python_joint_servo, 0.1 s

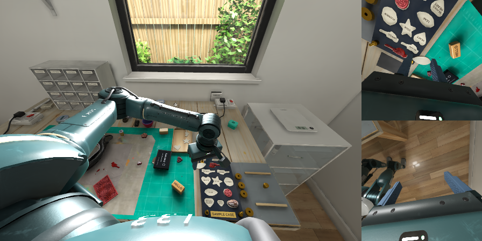R joints 108 106 -97 124 -88 103 0, 267 -460 214, -2 0 -100, 31 -95 -1, 110. L joints 78 33 -94 110 77 -85 -57, 394 99 80, -1 2 -100, -71 70 2, 46. Torso joints 460. Base. Head 28 40. Camera 105 39 548, 68 36 -64, 46 -89 0
right.servo_j([1.886, 1.857, -1.692, 2.164, -1.536, 1.790, 0.002])
right.gripper.move(0.110)
left.servo_j([1.363, 0.574, -1.647, 1.917, 1.344, -1.480, -0.991])
left.gripper.move(0.046)
torso.move(0.460)
base.move(0.000, 0.000, 0.000)
head.move(0.482, 0.697)

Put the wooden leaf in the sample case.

left.servo_j([1.358, 0.469, -1.664, 1.966, 1.323, -1.498, -1.036])
left.gripper.move(0.041)
head.move(0.479, 0.697)
